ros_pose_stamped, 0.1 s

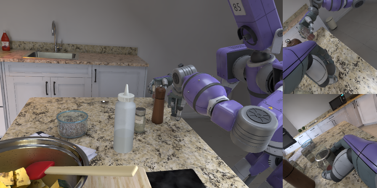R 441 -253 1017, 29 85 -43, 95 -32 1, 39, tips 16 20 124, 23 73 125, 7 74 125, -10 43 56. L 406 -1 992, -1 -1 -100, 7 100 -1, 32, tips 16 -23 124, 24 -69 125, 7 -72 125, -10 -43 55. Camera 697 848 1353, -15 -94 -30, -99 13 8
right_pose: {position: {x: 0.4410, y: -0.2534, z: 1.0166}, orientation: {x: -0.688, y: -0.494, z: -0.434, w: 0.308}}
right_gripper: {position: 0.0386}
right_thumb: {thumb_x: 0.0155, thumb_y: 0.0203, thumb_z: 0.1242}
right_index: {index_x: 0.0230, index_y: 0.0734, index_z: 0.1252}
right_middle: {middle_x: 0.0072, middle_y: 0.0745, middle_z: 0.1253}
right_ring: {ring_x: -0.0099, ring_y: 0.0427, ring_z: 0.0557}
left_pose: {position: {x: 0.4055, y: -0.0012, z: 0.9922}, orientation: {x: -0.037, y: -0.999, z: 0.003, w: 0.007}}
left_gripper: {position: 0.0322}
left_thumb: {thumb_x: 0.0156, thumb_y: -0.0234, thumb_z: 0.1241}
left_index: {index_x: 0.0240, index_y: -0.0691, index_z: 0.1253}
left_middle: {middle_x: 0.0069, middle_y: -0.0720, middle_z: 0.1250}
left_ring: {ring_x: -0.0100, ring_y: -0.0434, ring_z: 0.0554}

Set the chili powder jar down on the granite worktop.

right_pose: {position: {x: 0.4436, y: -0.2513, z: 0.9836}, orientation: {x: -0.694, y: -0.485, z: -0.438, w: 0.302}}
right_gripper: {position: 0.0241}
right_thumb: {thumb_x: 0.0205, thumb_y: 0.0632, thumb_z: 0.1072}
right_index: {index_x: 0.0207, index_y: 0.0492, index_z: 0.1182}
right_middle: {middle_x: 0.0060, middle_y: 0.0520, middle_z: 0.1170}
right_ring: {ring_x: -0.0099, ring_y: 0.0419, ring_z: 0.0562}
left_pose: {position: {x: 0.4085, y: -0.0025, z: 0.9612}, orientation: {x: -0.067, y: -0.998, z: 0.003, w: -0.003}}
left_gripper: {position: 0.0173}
left_thumb: {thumb_x: 0.0204, thumb_y: -0.0654, thumb_z: 0.1051}
left_index: {index_x: 0.0207, index_y: -0.0456, index_z: 0.1173}
left_middle: {middle_x: 0.0053, middle_y: -0.0505, middle_z: 0.1168}
left_ring: {ring_x: -0.0100, ring_y: -0.0429, ring_z: 0.0558}
